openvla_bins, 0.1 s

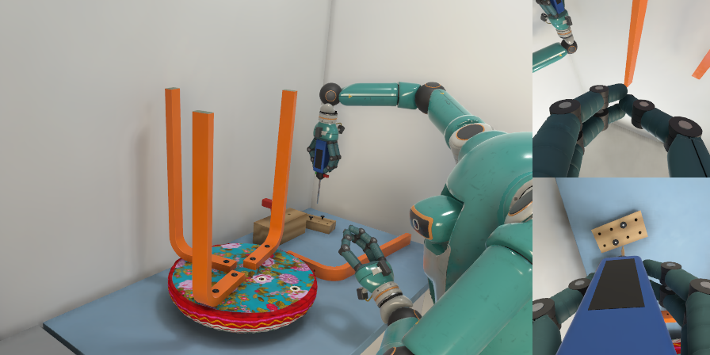R 181 -38 1643, -9 94 32, 69 29 -66, 36, tips 0 -26 145, 12 27 146, -12 28 147. L 193 131 1153, -39 -73 56, -86 6 -51, 0, tips 0 7 144, 12 -2 146, -12 -2 146. Base. Camera 663, 7 -95 -30

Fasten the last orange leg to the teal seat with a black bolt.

127 127 128 128 128 128 41 128 128 128 128 128 128 128 128 128 128 128 128 128 128 128 0 128 128 128 128 128 128 128 128 128 128 128 128
